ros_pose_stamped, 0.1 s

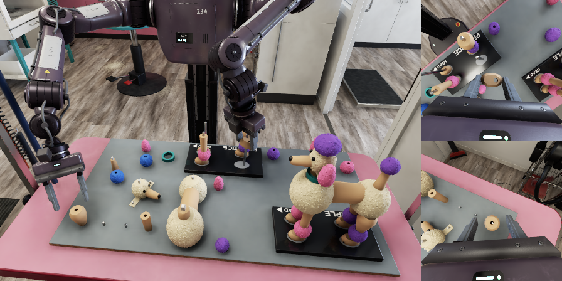R 725 -260 112, 46 26 -85, 50 -87 0, 62. L 522 203 186, -18 16 -97, 68 73 -1, 46. Base. Camera 1154 152 703, -77 -7 -63, -9 100 0
right_pose: {position: {x: 0.7250, y: -0.2596, z: 0.1124}, orientation: {x: -0.929, y: -0.248, z: -0.266, w: 0.069}}
right_gripper: {position: 0.0624}
left_pose: {position: {x: 0.5217, y: 0.2034, z: 0.1858}, orientation: {x: -0.362, y: -0.925, z: -0.041, w: 0.112}}
left_gripper: {position: 0.0463}
base: {forward: 0.0000, left: 0.0000, turn_left: 0.000}

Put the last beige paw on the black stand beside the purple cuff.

right_pose: {position: {x: 0.7256, y: -0.2595, z: 0.1115}, orientation: {x: -0.929, y: -0.248, z: -0.266, w: 0.069}}
left_pose: {position: {x: 0.5089, y: 0.2015, z: 0.1910}, orientation: {x: -0.233, y: -0.960, z: -0.035, w: 0.152}}
left_gripper: {position: 0.0324}
base: {forward: 0.0001, left: -0.0001, turn_left: 0.000}
